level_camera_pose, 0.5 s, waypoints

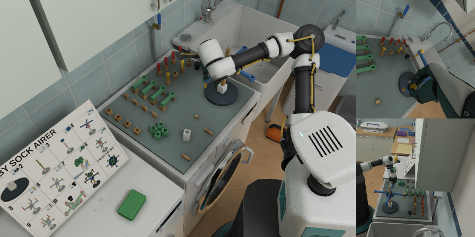R 113 825 868, 8 100 -2, 8 1 100, 9, tips 16 34 124, 24 58 125, 6 57 125, -10 43 55, -22 42 51. Base. Camera 1901, 0 79 62, 100 0 0
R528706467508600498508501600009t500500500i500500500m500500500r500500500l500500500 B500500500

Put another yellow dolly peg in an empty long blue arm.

R528707467509600498509501600000t500511497i499494498m501495498l501500500
